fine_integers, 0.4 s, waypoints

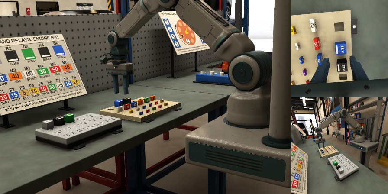R 661 -81 939, -1 0 -100, 100 -1 -1, 43. Base. Camera -342 1062 1247, 59 -78 -22, -80 -60 -4
66072,-8060,93883,-22281,-22049,148,4285,0,0,0

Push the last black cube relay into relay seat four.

66410,-11505,91975,-22290,-22068,171,4286,1,0,6
